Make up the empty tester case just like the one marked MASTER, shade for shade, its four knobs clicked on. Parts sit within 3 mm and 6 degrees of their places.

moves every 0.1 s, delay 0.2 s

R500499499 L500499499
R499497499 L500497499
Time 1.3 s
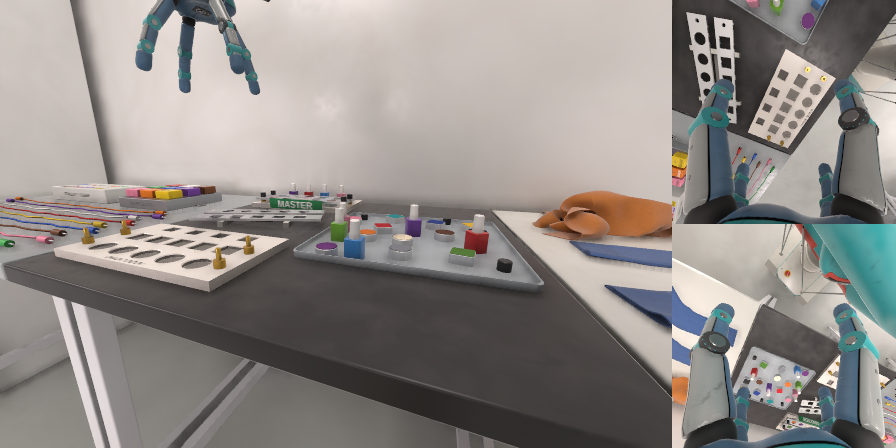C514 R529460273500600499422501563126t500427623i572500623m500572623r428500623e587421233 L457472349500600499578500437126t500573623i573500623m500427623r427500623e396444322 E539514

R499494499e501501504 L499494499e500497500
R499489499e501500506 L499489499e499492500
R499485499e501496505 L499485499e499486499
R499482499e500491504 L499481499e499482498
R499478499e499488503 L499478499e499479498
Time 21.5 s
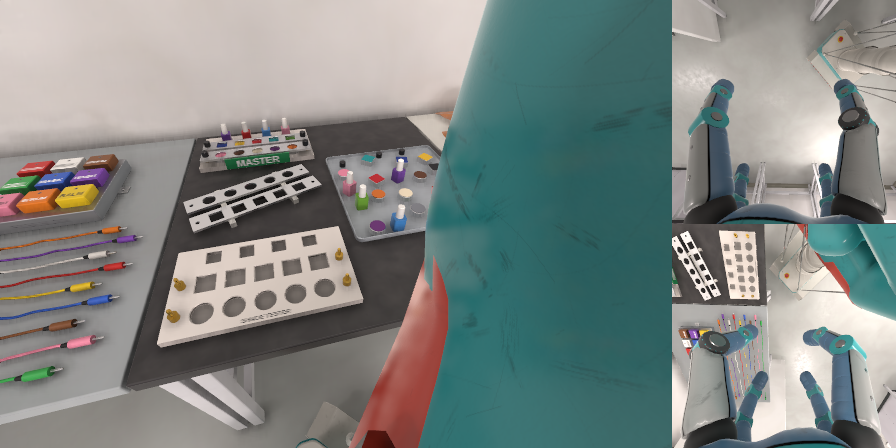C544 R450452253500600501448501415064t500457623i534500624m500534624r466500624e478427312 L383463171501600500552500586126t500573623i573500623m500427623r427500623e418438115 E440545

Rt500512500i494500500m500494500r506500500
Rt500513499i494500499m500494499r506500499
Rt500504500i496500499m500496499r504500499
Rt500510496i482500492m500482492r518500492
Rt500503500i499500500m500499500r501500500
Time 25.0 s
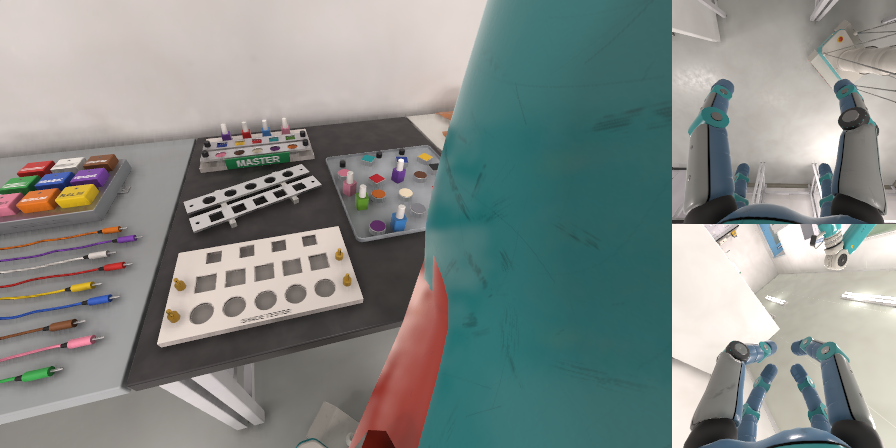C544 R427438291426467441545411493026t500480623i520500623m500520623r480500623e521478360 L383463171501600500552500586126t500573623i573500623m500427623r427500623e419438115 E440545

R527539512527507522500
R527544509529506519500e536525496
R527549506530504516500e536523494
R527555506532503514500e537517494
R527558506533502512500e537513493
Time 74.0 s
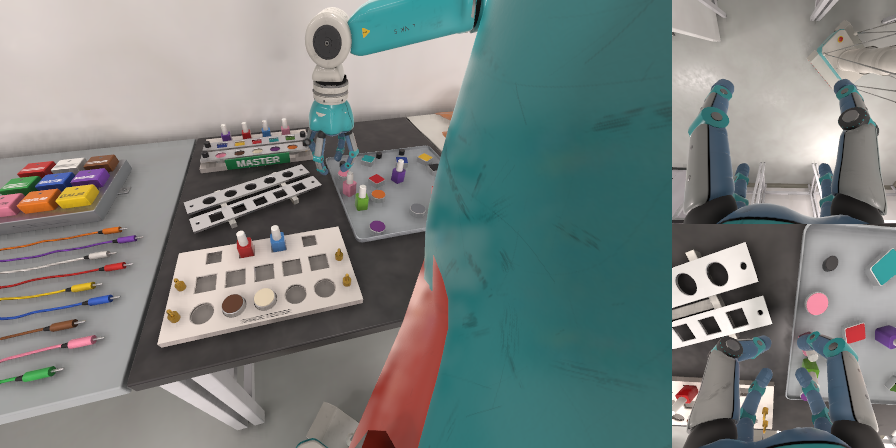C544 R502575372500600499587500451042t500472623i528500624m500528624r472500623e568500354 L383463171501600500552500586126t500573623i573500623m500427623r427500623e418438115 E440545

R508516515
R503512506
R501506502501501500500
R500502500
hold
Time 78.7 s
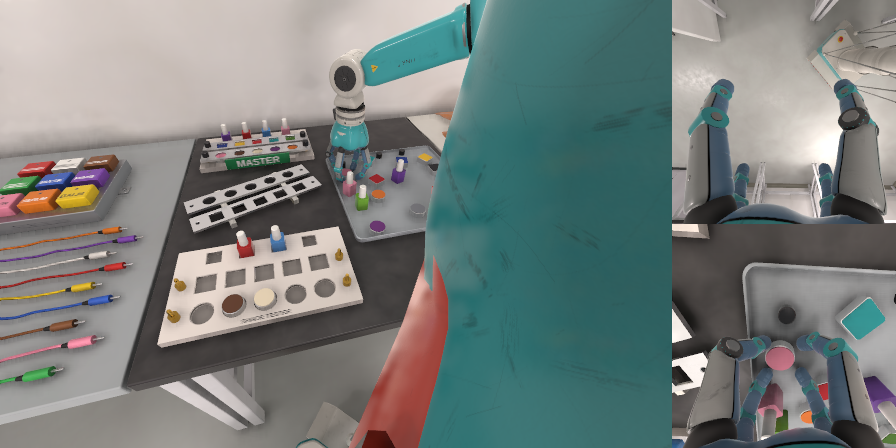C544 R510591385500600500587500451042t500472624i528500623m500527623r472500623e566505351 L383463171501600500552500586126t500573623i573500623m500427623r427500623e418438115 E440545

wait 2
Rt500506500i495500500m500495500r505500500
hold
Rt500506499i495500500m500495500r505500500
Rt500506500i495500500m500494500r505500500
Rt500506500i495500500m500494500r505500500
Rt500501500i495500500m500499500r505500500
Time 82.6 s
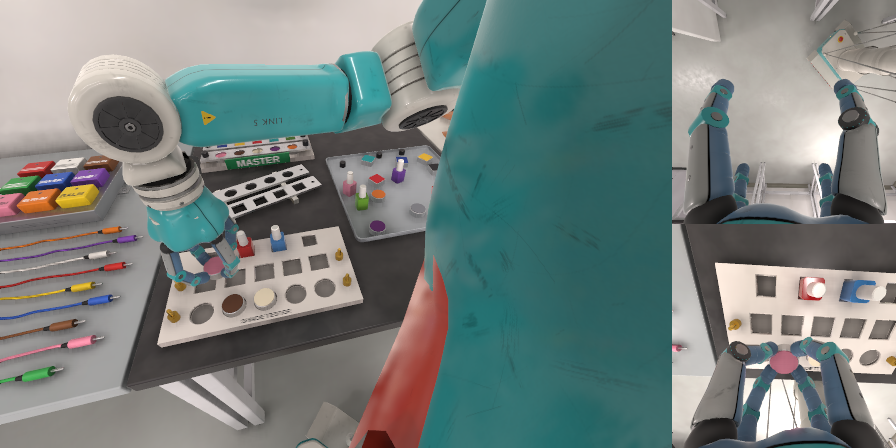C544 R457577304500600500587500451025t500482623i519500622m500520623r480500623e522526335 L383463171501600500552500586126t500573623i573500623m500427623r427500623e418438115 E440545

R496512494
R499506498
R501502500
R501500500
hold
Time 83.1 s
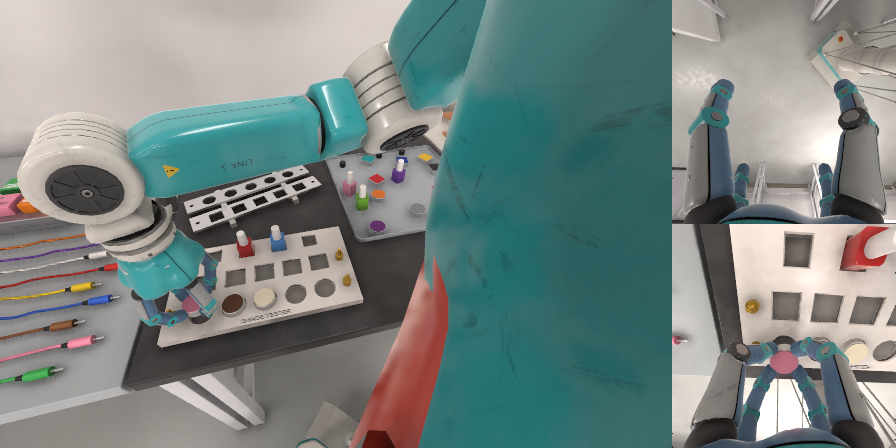C544 R452584296500600500587500451025t500482623i519500622m500520623r480500623e517528328 L383463171501600500552500586126t500573623i573500623m500427623r427500623e418438115 E440545

hold
hold
R500501500
R500504500500500499500
R500508500
R500511500
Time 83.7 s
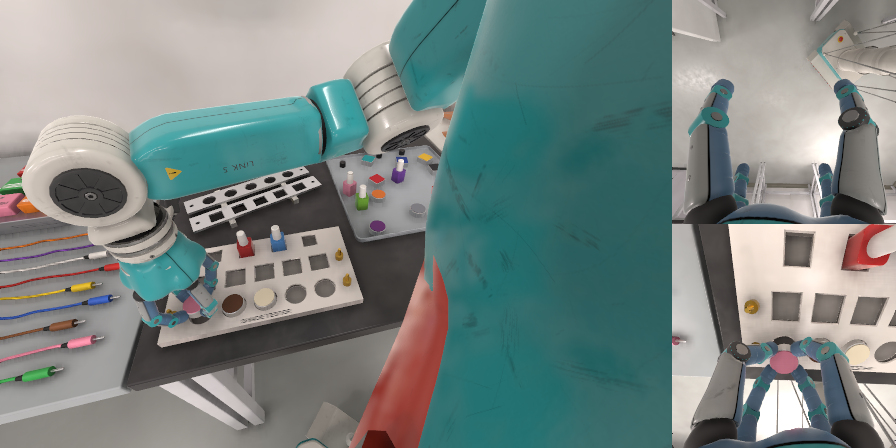C544 R452585296500600500587500451025t500482623i519500622m500520623r480500623e517528328 L383463171501600500552500586126t500573623i573500623m500427623r427500623e418438115 E440545

R500509500
R501504500
Rt500522487i471501482m499468480r531501480
hold
hold
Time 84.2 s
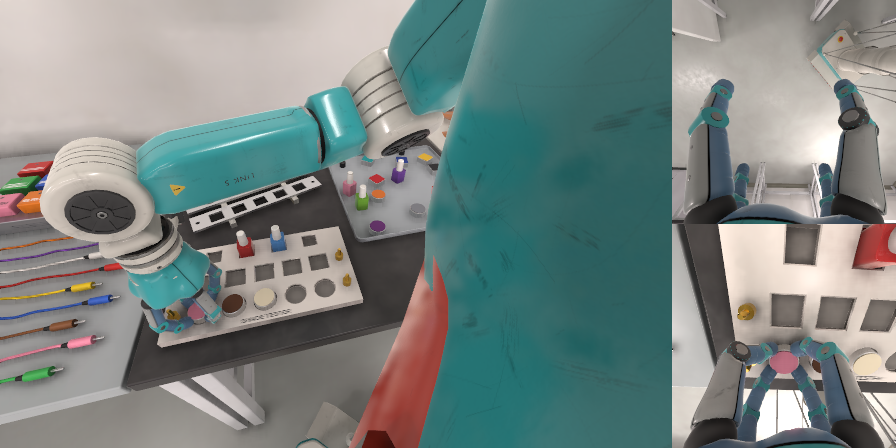C544 R452589296501600500587499451025t500482623i519500622m500520623r480500623e517529327 L383463171501600500552500586126t500573623i573500623m500427623r427500623e418438115 E440545

Rt500512495i484500493m500483492r517500492
Rt500500499i499500500m500499500r501500500
Rt500498500i501500500m500501500r499500500
Rt500498500i502500500m500502500r497500500
Rt500497500i503500500m500504500r497500500
Rt500493500i506500500m500507500r493500500
Rt500492500i508500500m500507500r493500500
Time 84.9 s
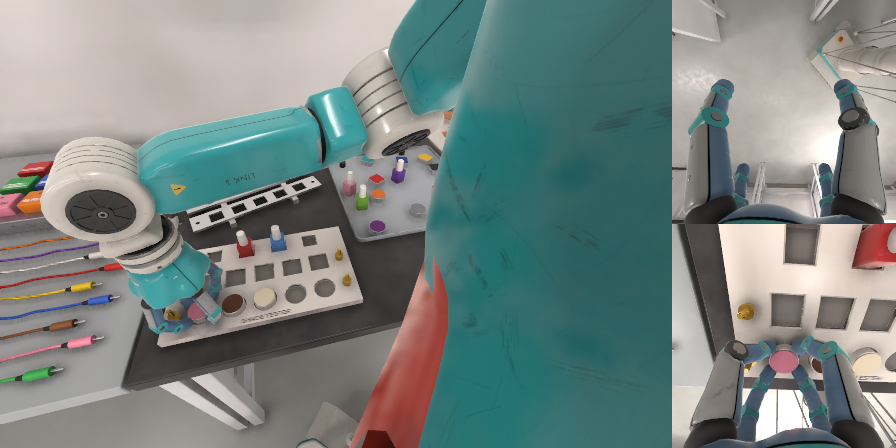C544 R452589296501600500587499451029t500479623i521500623m500522623r478500623e517529327 L383463171501600500552500586126t500573623i573500623m500427623r427500623e418438115 E440545

Rt500492500i508500500m500507500r492500500
Ri507500500m500506500
Rt500496500r495500500
Rt500503499i495500499m500495499r504500499
R500499499t500513496i481500494m500482494r518500494
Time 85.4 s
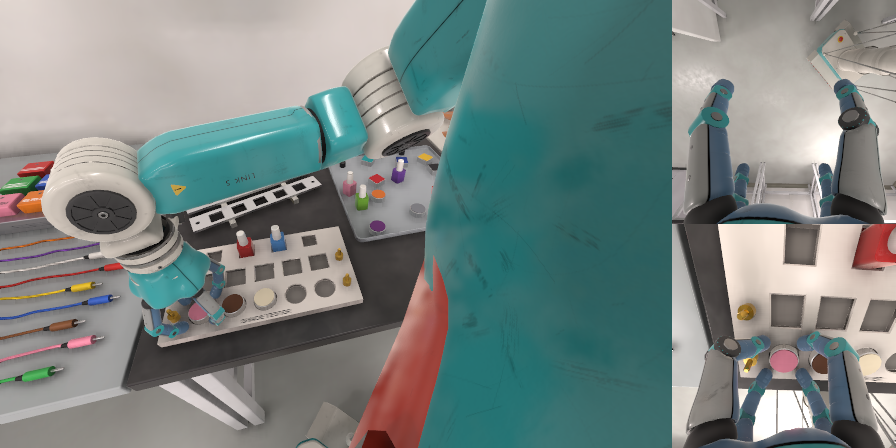C544 R452589296501600500587499451045t500471623i529500623m500529623r471500622e517529327 L383463171501600500552500586126t500573623i573500623m500427623r427500623e418438115 E440545

Rt500521492i471500487m500471487r529500488
Rt500520491i472500485m500472486r528500486
R500497500t500491504i511500504m500511504r490500504
R500496501t500485506i513500505m500513505r487500505
R500491501t500483506i515500505m500516505r485500505e501501500
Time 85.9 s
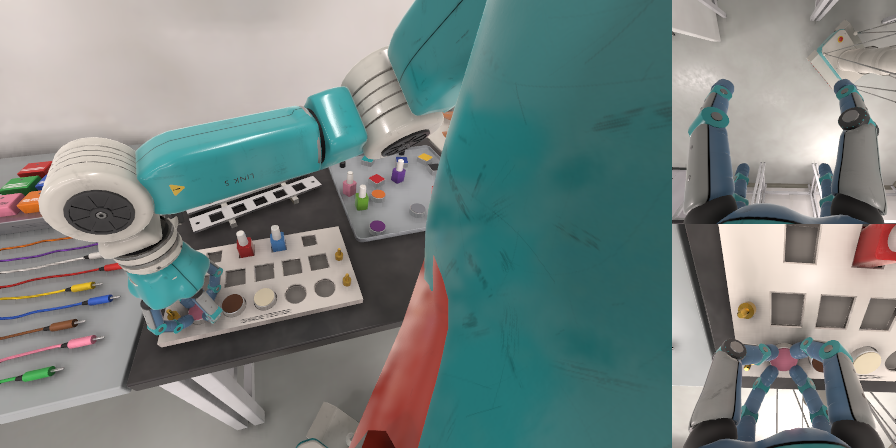C544 R452589296501600500587499451020t500484618i518500619m500518619r482500619e516529327 L383463171501600500552500586126t500573623i573500623m500427623r427500623e418438115 E440545

R501485500t500493502i507500502m500508502r493500502
R501478499t500501500i501500500m500501500r499500500
R501471500i497500499m500497499r503500499
R501471500e494488511
R501479500e493487512
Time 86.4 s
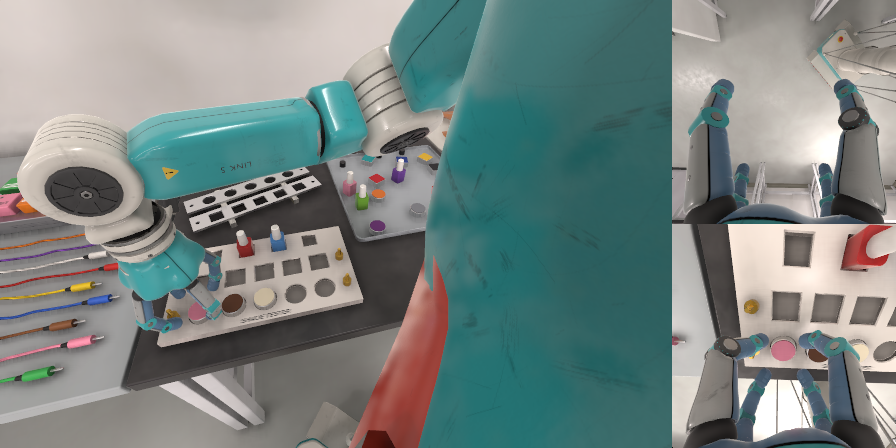C544 R452583296501600500587499451048t500469624i530500624m500531624r470500624e516528328 L383463171501600500552500586126t500573623i573500623m500427623r427500623e418438115 E440545

R500488500e495492507
R500494500e498497503
hold
hold
hold
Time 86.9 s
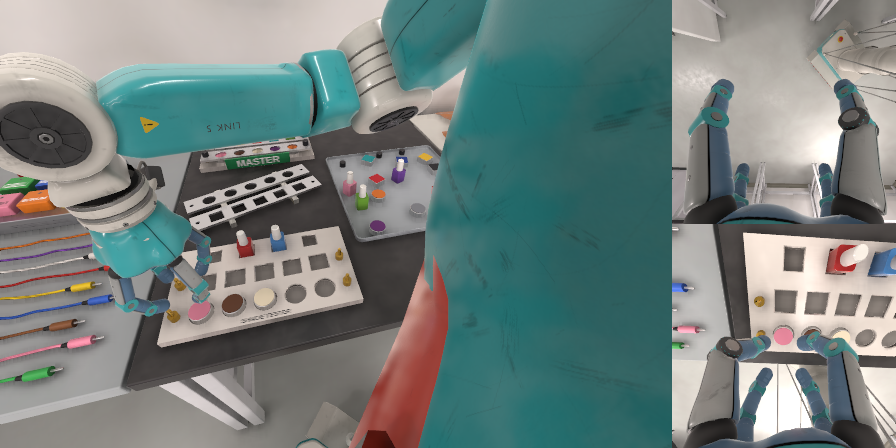C544 R452574296501600500587499451043t500472624i528500623m500528623r472500623e514524332 L383463171501600500552500586126t500573623i573500623m500427623r427500623e418438115 E440545

Rt500498501i504500501m500502501r497500501
Rt500488503i516500503m500512503r484500503
Rt500472503i539500502m500528503r461500502
Rt500464500i557500490m500538500r443500490
Rt500470497i546500487m500532497r453500487
Rm500520496r473500488
Rt500490497i512500492r488500492
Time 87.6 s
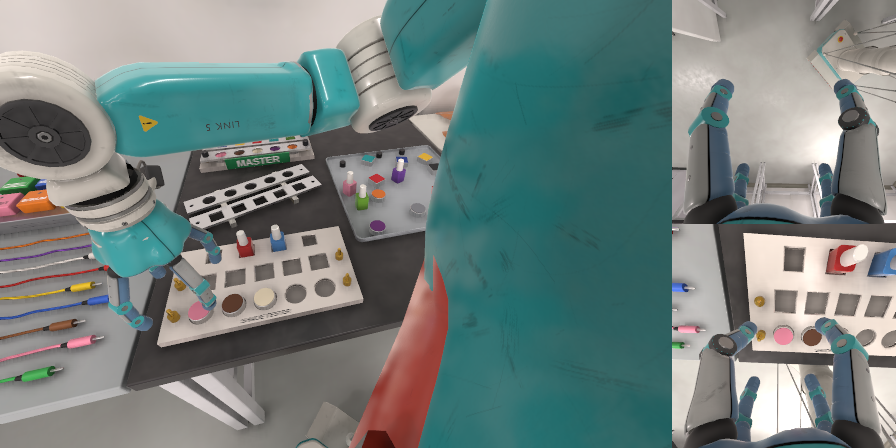C544 R452574296501600500587499451093t500446627i563500626m500552627r437500626e514524332 L383463171501600500552500586126t500573623i573500623m500427623r427500623e418438115 E440545

Ri510500492m500504499r493500495
Rt500498499i508500494r494500495
Rr494500495
R503499502t500510500m500491500
R506499506t500513500m500488500r498500498
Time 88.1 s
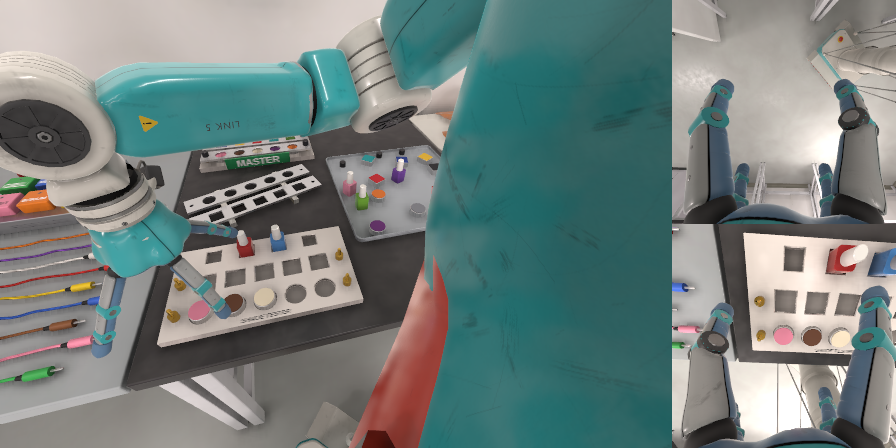C544 R452574296501600500587499451126t500427623i594500610m500572623r407500612e514524332 L383463171501600500552500586126t500573623i573500623m500427623r427500623e418438115 E440545

R509498512t500512500m500489500
R513498518t500508500m500490500
R517499524t500506500m500489500
R521499530t500505500m500489500
R523499533t500505500m500489500
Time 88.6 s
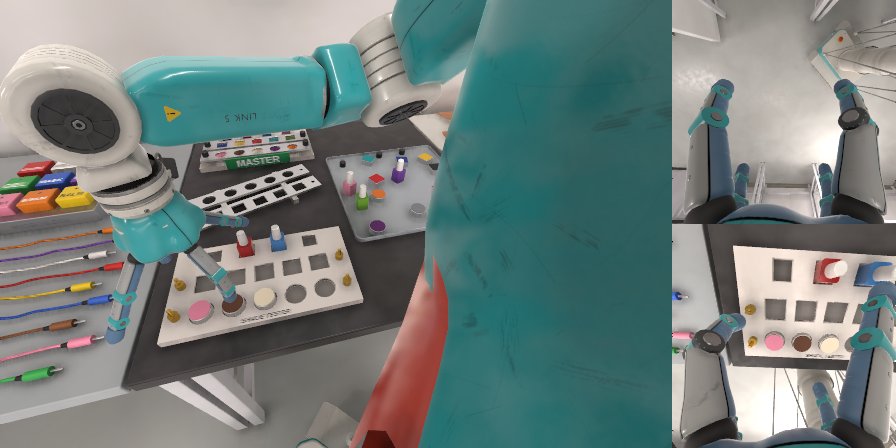C544 R455573301501600500587499451105t500441623i596500608m500559624r404500609e519523336 L383463171501600500552500586126t500573623i573500623m500427623r427500623e418438115 E440545

R525499535t500506500m500489500
R526499536t500507500m500489500
R525499537500499500500t500508500m500488500
R525499537t500508500m500488500
R526499536t500508500m500487500
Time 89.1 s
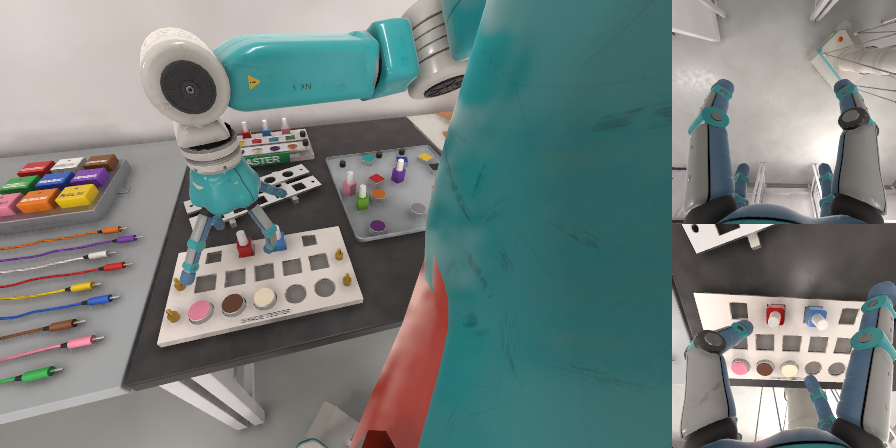C544 R468574319501600500587499451079t500450623i596500608m500543624r404500608e535518346 L383463171501600500552500586126t500573623i573500623m500427623r427500623e418438115 E440545

R526499537t500511500m500494500
R525499536t500512500m500494500
R525499537t500512500
R525499537t500503499m500492498
R525499536t500509497i498500502m500483494r504500503
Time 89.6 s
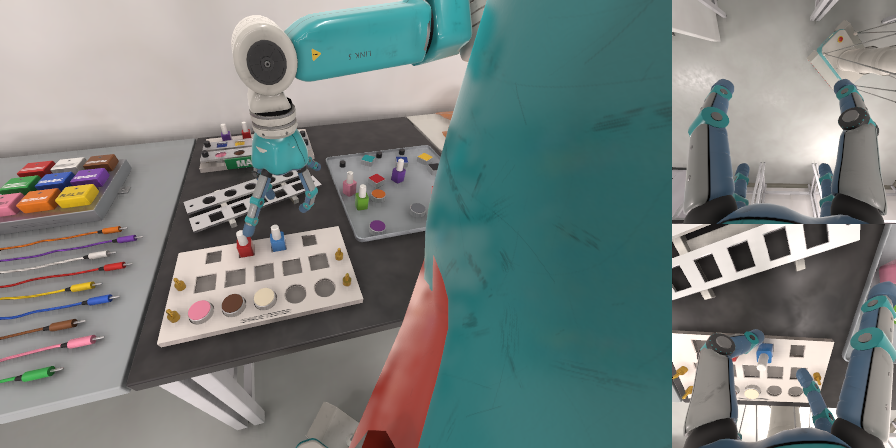C544 R482574340501600500587499451051t500465623i596500608m500529624r404500608e552509353 L383463171501600500552500586126t500573623i573500623m500427623r427500623e418438115 E440545

R525499536t500503500i500500499m500501500r499500500
R525499536500500501500m500505501
R525500537
R525500537i503500497
R525500536i503500497
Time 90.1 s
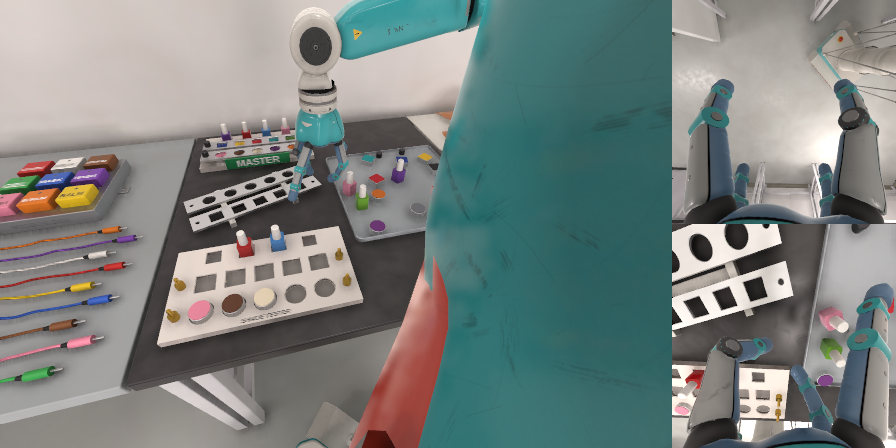C544 R497574360500600500587499451035t500474623i594500610m500523622r404500609e565498355 L383463171501600500552500586126t500573623i573500623m500427623r427500623e418438115 E440545

R525501536
R526501537500499500500
R525502537
R524503536
R524505535
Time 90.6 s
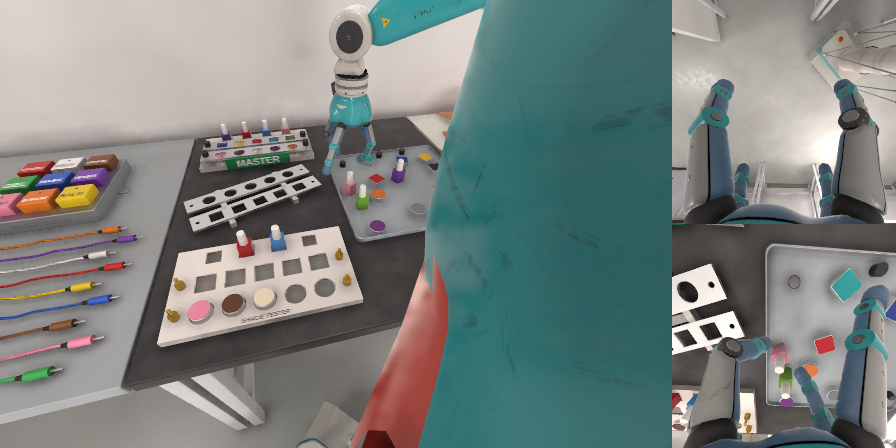C544 R511575380500600500588500452039t500473623i593500611m500526623r403500608e572491355 L383463171501600500552500586126t500573623i573500623m500427623r427500623e418438115 E440545

R522507532
R517510525
R512512517501500501500
R507511510
R504508504
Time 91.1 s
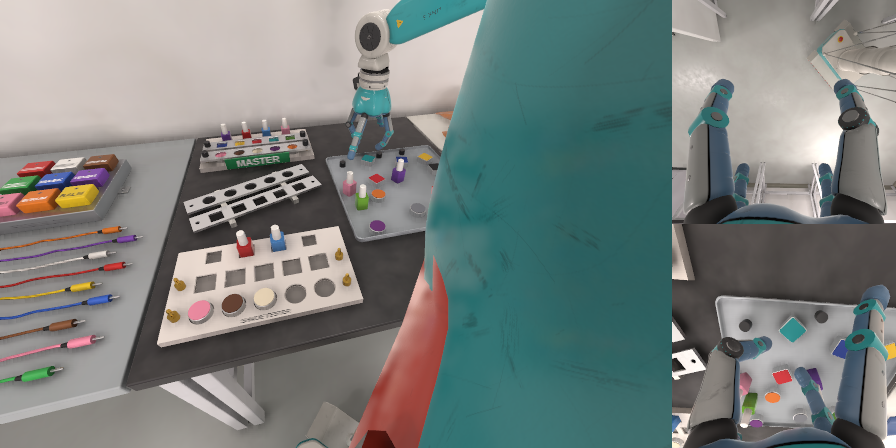C544 R523579397500600499588499452040t500473623i593500611m500526623r403500608e572492355 L383463171501600500552500586126t500573623i573500623m500427623r427500623e418438115 E440545

R501505501
hold
hold
R500499500
hold
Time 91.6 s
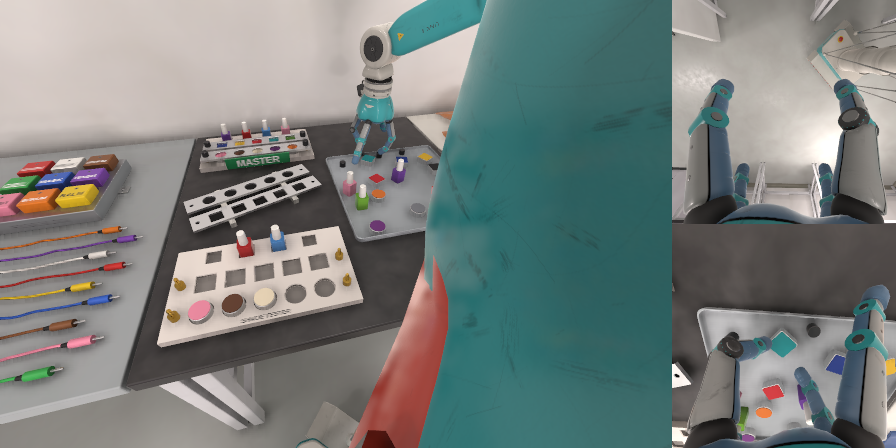C544 R525583400500600500588500452040t500473623i593500611m500526623r403500608e571495355 L383463171501600500552500586126t500573623i573500623m500427623r427500623e418438115 E440545

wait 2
R499502500
R499505501
R499508501
R500510500
R501511500
R500511500
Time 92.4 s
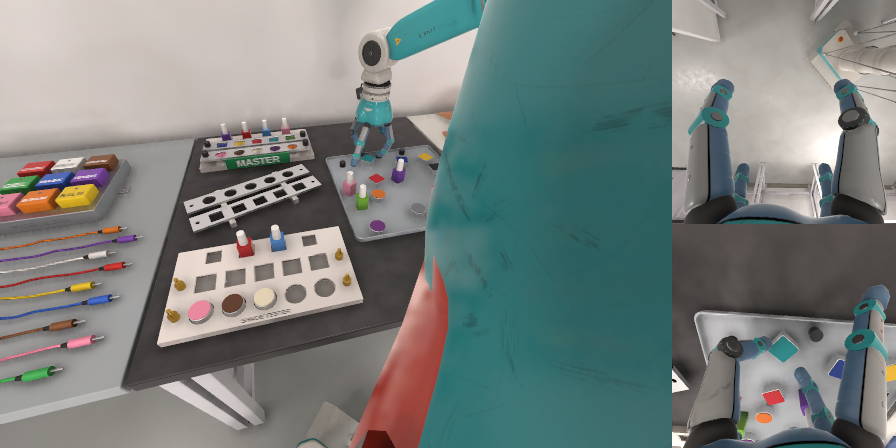C544 R525586400500600500588500452040t500473623i593500611m500526623r403500608e569497354 L383463171501600500552500586126t500573623i573500623m500427623r427500623e418438115 E440545

R500507500
R500503499
R501500500
hold
R500499500
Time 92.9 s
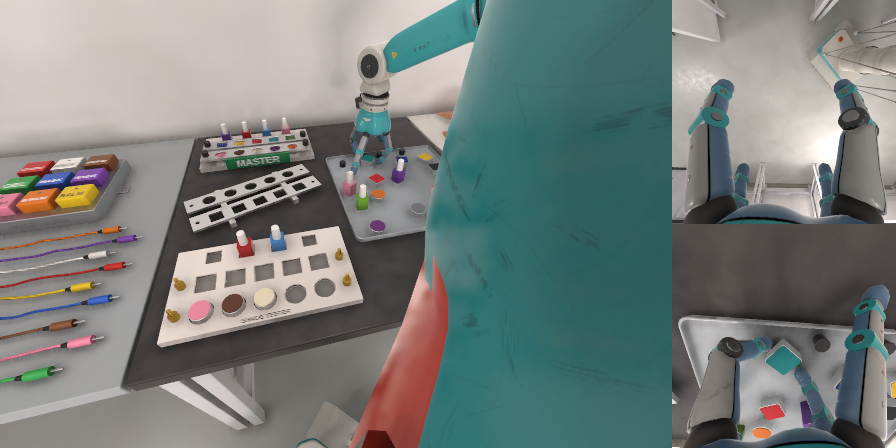C544 R525591400500600500588500452040t500473623i593500611m500526623r403500608e567500354 L383463171501600500552500586126t500573623i573500623m500427623r427500623e418438115 E440545

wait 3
Rt500505500i503500497m500496500
hold
Rt500505500m500496500
Rt500505500m500496500
Rt500505500m500496500
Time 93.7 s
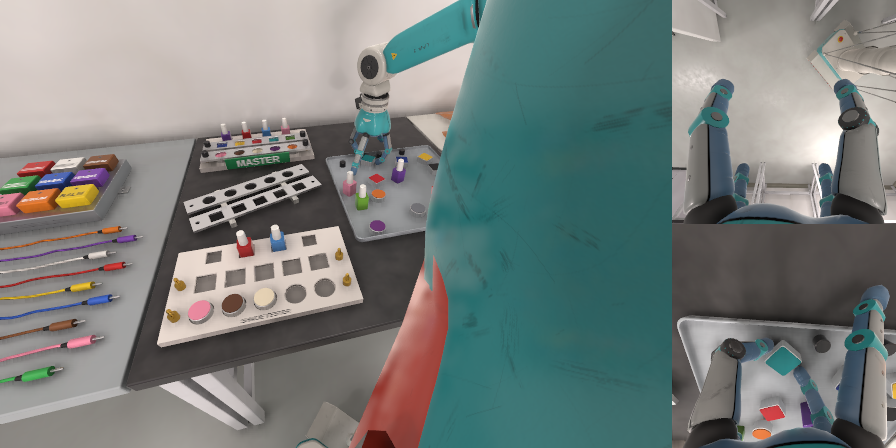C544 R525591400500600500588500452034t500477623i593500611m500524623r403500608e567501354 L383463171501600500552500586126t500573623i573500623m500427623r427500623e418438115 E440545

Rt500505500m500496500
Rt500504498i503500497m500495498r501500501
Rt500511494i501500499m500483492r504500504
Rt500518489i498500501m500474484r505500504
Rt500519489i496500503m500472483r505500504
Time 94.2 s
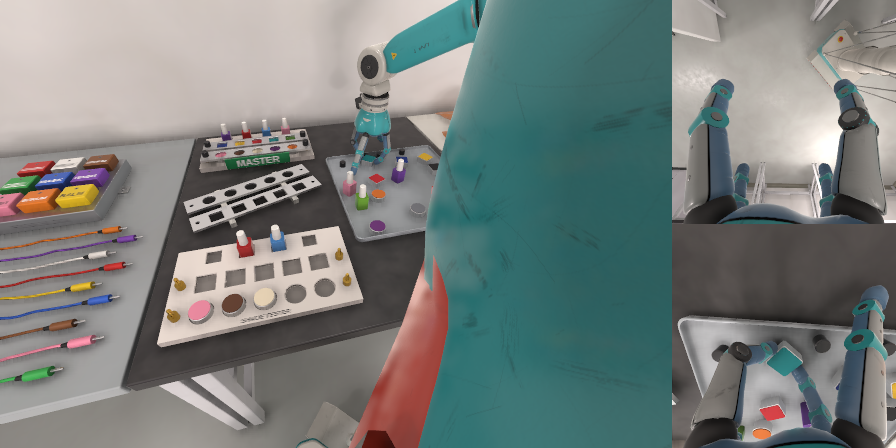C544 R525591400500600500588500452026t500481623i593500612m500521623r404500608e567501354 L383463171501600500552500586126t500573623i573500623m500427623r427500623e418438115 E440545

R500497499i496500503r505500504
R500494499i497500502r505500504
R501488500r505500504
R501483499500499500500r506500504
R499477495500498500500e511488501
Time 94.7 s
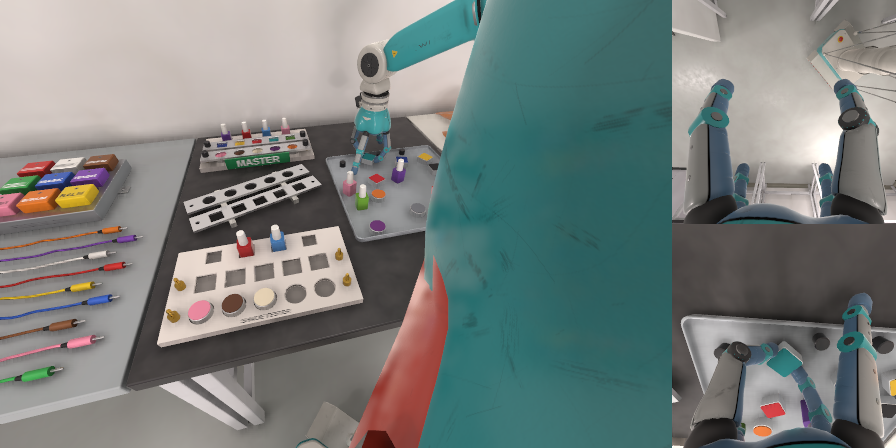C544 R525590400500600500588500452024t500483622i584500618m500520622r411500615e567500354 L383463171501600500552500586126t500573623i573500623m500427623r427500623e418438115 E440545

R496470489500498500500
R491470479500495500500i502500499r504500502
R484476464500491499500
R480485454499489499500r504500502
R479492451499489500500r504500502
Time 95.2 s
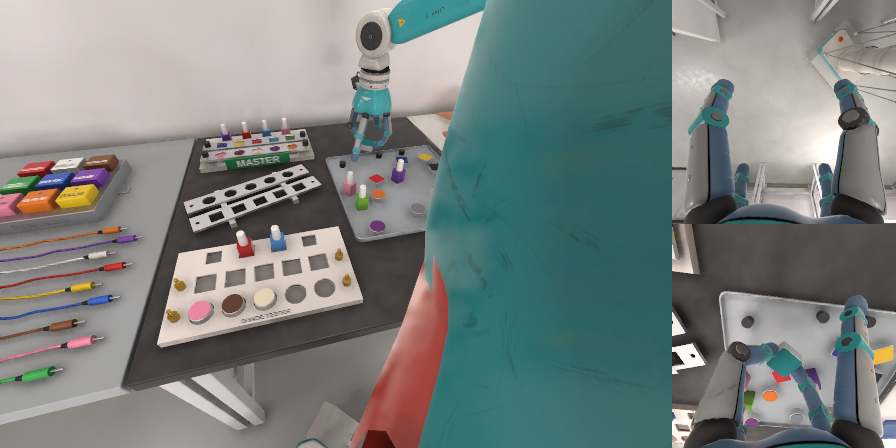C544 R521576394500600501591500458024t500483622i583500619m500520622r418500619e573492355 L383463171501600500552500586126t500573623i573500623m500427623r427500623e418438115 E440545

R478496450500489500500
R477499451500488500500r504500502
R477501451500488500500
R477502450499489500500
R477503450499489500500
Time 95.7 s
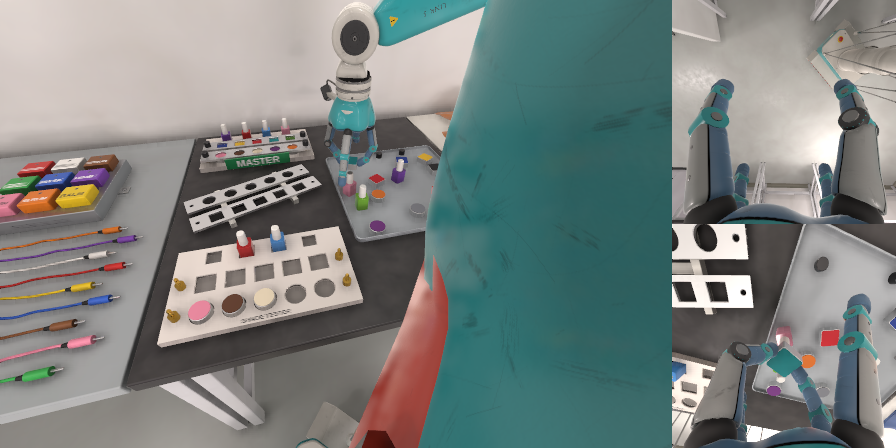C544 R508574367500600500598500479024t500483622i584500618m500520622r423500621e574490355 L383463171501600500552500586126t500573623i573500623m500427623r427500623e418438115 E440545

R478504451500488500500
R478504451500488500500
R477505451500489500500
R477506451500489500500
R478507451499488500500
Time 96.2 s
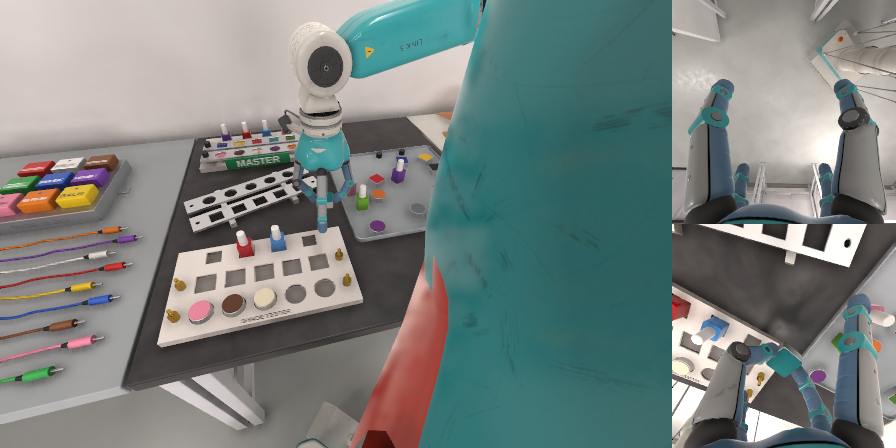C544 R495576340500600500600500501024t500483622i584500618m500520622r424500622e565501354 L383463171501600500552500586126t500573623i573500623m500427623r427500623e418438115 E440545

R480509456500489500500
R484511465500492500500
R490511478500495500500
R496510490
R499506497
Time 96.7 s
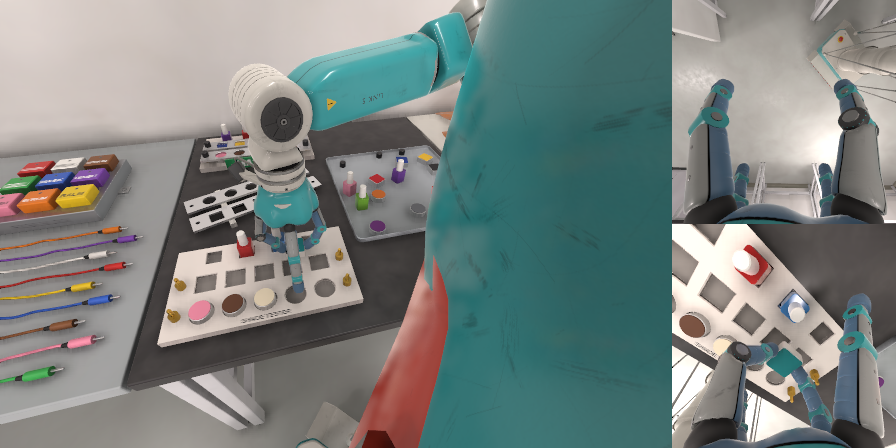C544 R484582317500600500598500519024t500483622i584500618m500520622r424500622e550516348 L383463171501600500552500586126t500573623i573500623m500427623r427500623e419438115 E440545

R500503499
hold
hold
hold
hold
Ri504500497r491500495
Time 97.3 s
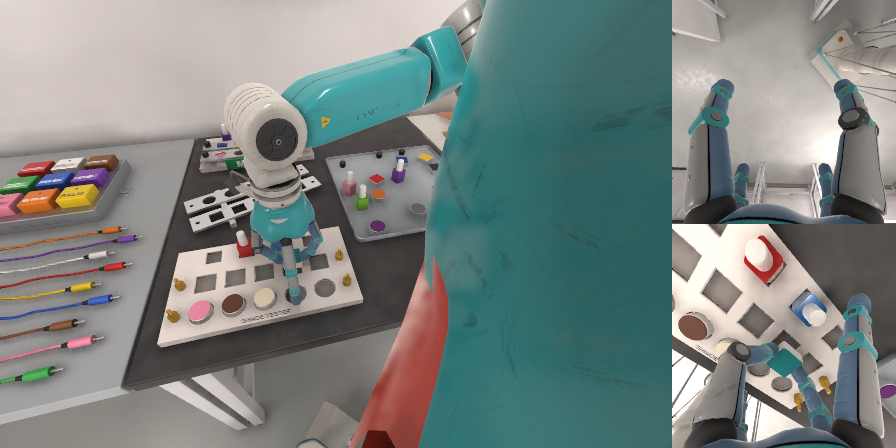C544 R483584316500600500598500520024t500483622i584500618m500520622r424500622e548518346 L383463171501600500552500586126t500573623i573500623m500427623r427500623e418438115 E440545

Rr489500494
Ri504500497r489500493
Ri504500497r490500493
Rr492500494
Ri504500497r491500493
Ri504500497r492500493
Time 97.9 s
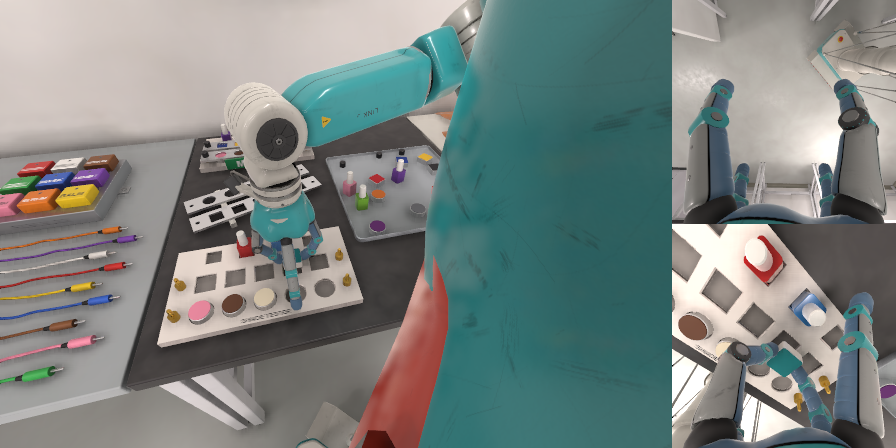C544 R483584316500600500598500520024t500483622i586500617m500520622r411500614e548518346 L383463171501600500552500586126t500573623i573500623m500427623r427500623e418438115 E440545

Ri504500497
hold
hold
R499501501
R497504502
R498508501
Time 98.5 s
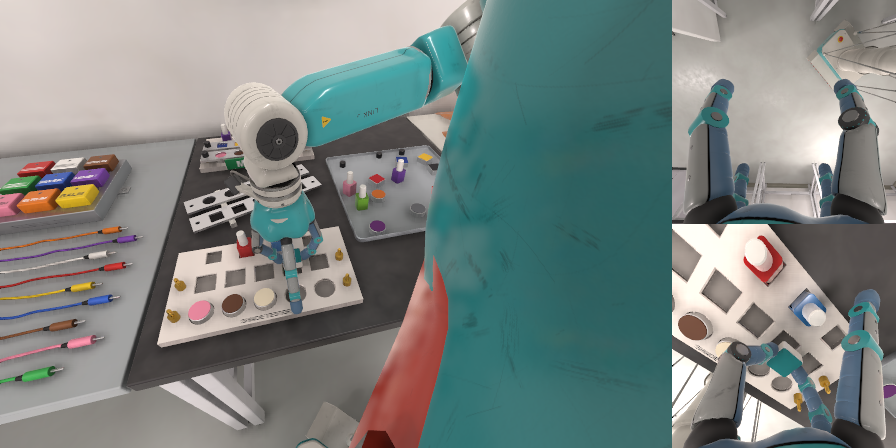C544 R483584316500600500598500520024t500483622i589500615m500520622r402500606e548518346 L383463171501600500552500586126t500573623i573500623m500427623r427500623e418438115 E440545

R499511501
R500509500
R500504500
hold
hold
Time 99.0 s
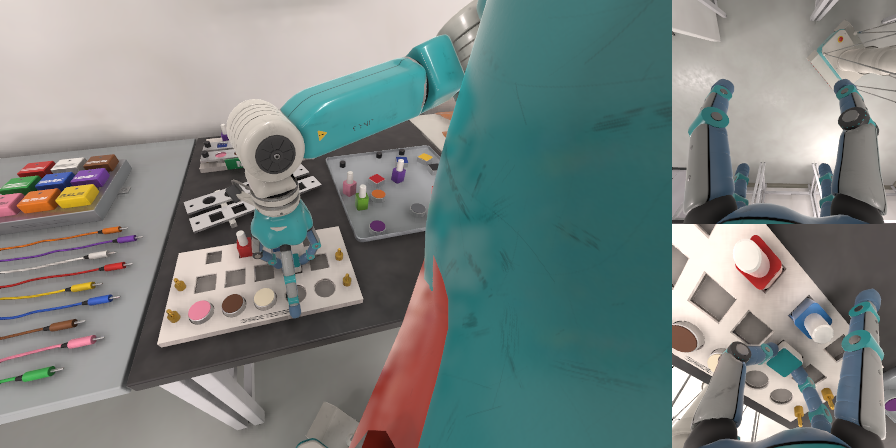C544 R482589316500600500598500520024t500483622i589500614m500520622r402500606e547520345 L383463171501600500552500586126t500573623i573500623m500427623r427500623e418438115 E440545

hold
Rt500509495i502500498m500485493
Rt500500501i501500500m500499500
Rt500499500m500501500
Rt500498500m500503500
R501500500t500497500
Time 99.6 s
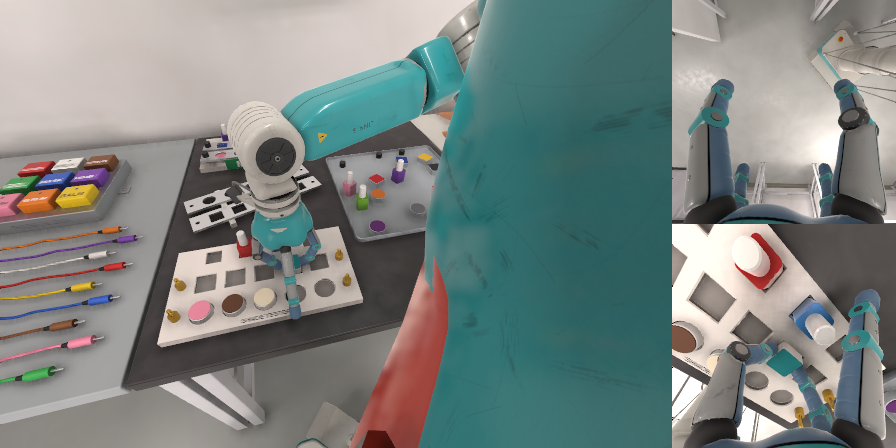C544 R482589316500600500598500520026t500482623i589500615m500521623r402500606e547520345 L383463171501600500552500586126t500573623i573500623m500427623r427500623e418438115 E440545

Rt500498500m500502500
Rt500498500
Rt500498500m500502500
Rt500498500
Rt500498500
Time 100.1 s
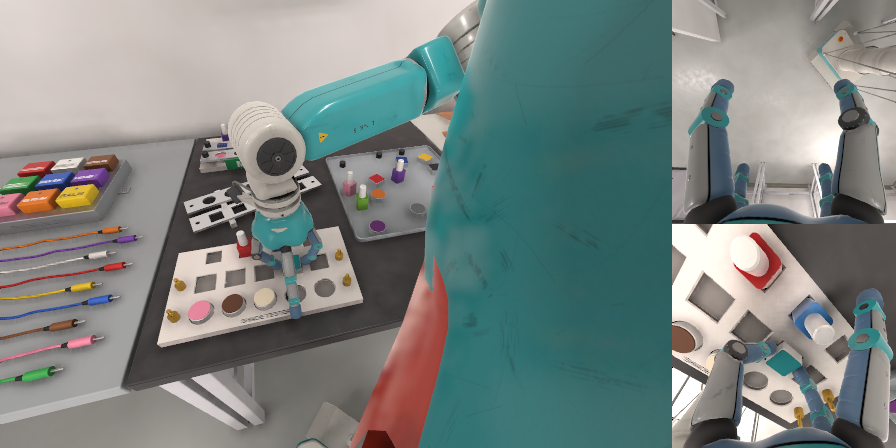C544 R482589317500600500598500520030t500480622i590500614m500523622r402500606e547520345 L383463171501600500552500586126t500573623i573500623m500427623r427500623e418438115 E440545

R500498499i500500501
hold
R500497500t500498500i501500500
R500494500t500498501i503500497m500500501r501500501
R501489501r502500502
R503484502500499500500i505500495
